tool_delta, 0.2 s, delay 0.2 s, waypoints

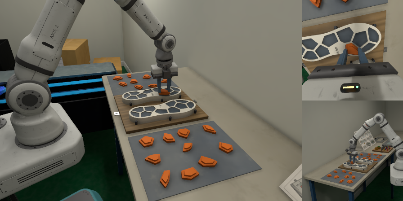R 67 406 815, 4 100 7, 97 -5 22, 33. Base. Camera 456, 1 50 87, 100 -2 0

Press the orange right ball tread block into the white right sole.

R497497505499500499495 B500500500
